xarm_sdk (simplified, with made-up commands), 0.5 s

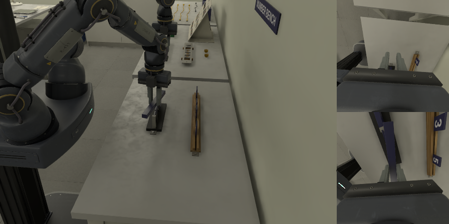R 416 96 112, -1 -1 -100, 98 -21 0, 19. L 415 454 198, -1 0 -100, 100 0 -1, 20. Base. Camera 546 -859 628, -7 86 -50, 100 9 2
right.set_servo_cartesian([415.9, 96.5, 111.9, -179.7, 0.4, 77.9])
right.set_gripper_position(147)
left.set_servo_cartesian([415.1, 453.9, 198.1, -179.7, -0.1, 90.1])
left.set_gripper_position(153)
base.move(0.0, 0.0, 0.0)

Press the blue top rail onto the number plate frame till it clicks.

right.set_servo_cartesian([417.1, 164.1, 92.7, -179.9, 0.1, 90.0])
right.set_gripper_position(0)
left.set_servo_cartesian([415.1, 453.8, 198.1, -179.7, -0.1, 90.1])
